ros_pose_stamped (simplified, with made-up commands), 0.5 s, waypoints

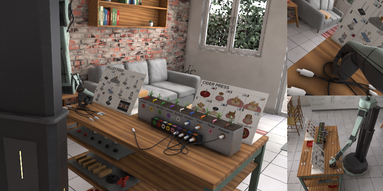R 735 173 856, 5 13 -99, 92 -39 0, 0, tips 23 46 129, 25 62 131, 9 53 77, -13 50 69. Base. Camera -909 -567 1468, 94 18 -28, 20 -98 5
pose: {position: {x: 0.7345, y: 0.1730, z: 0.8563}, orientation: {x: -0.833, y: -0.549, z: -0.057, w: 0.040}}
gripper: {position: 0.0000}
thumb: {thumb_x: 0.0225, thumb_y: 0.0458, thumb_z: 0.1288}
index: {index_x: 0.0254, index_y: 0.0617, index_z: 0.1307}
middle: {middle_x: 0.0085, middle_y: 0.0527, middle_z: 0.0767}
ring: {ring_x: -0.0133, ring_y: 0.0499, ring_z: 0.0688}
base: {forward: 0.0000, left: 0.0000, turn_left: 0.000}

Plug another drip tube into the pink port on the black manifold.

pose: {position: {x: 0.7153, y: 0.1394, z: 0.9473}, orientation: {x: -0.813, y: -0.578, z: -0.059, w: 0.040}}
gripper: {position: 0.0006}
thumb: {thumb_x: 0.0254, thumb_y: 0.0627, thumb_z: 0.1190}
index: {index_x: 0.0292, index_y: 0.0457, index_z: 0.1200}
middle: {middle_x: 0.0085, middle_y: 0.0537, middle_z: 0.0747}
ring: {ring_x: -0.0133, ring_y: 0.0522, ring_z: 0.0664}
base: {forward: -0.0001, left: 0.0000, turn_left: 0.000}
